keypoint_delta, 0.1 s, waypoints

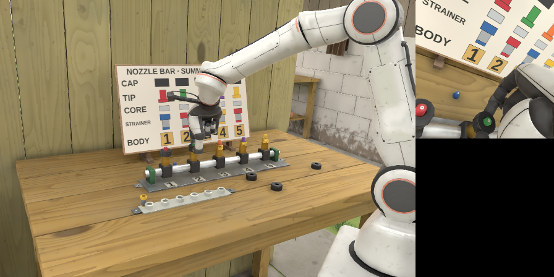R -21 378 1113, -1 100 2, -15 -2 99, 16, tips 23 40 154, 25 91 156, 9 64 89, -14 61 79, -31 60 72. Base. Camera 467, 1 29 96, 100 -5 0

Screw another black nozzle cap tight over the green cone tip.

R493500498492499517525500481t503508497i501493497m500499500r500500500l501499501 B500500500
